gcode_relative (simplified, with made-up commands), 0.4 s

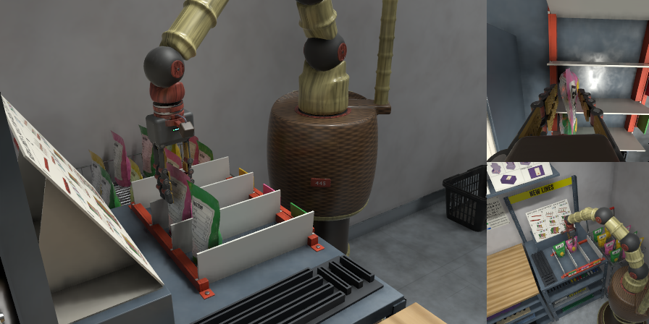R 602 -328 131, -1 0 -100, -70 71 1, 42. Base. Camera 1493 -22 600, -90 -15 -40, -15 99 -3

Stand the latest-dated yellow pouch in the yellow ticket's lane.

G91 G1 X-49.8 Y-15.6 Z76.4 A0.0 B0.0 C0.0 S46.3
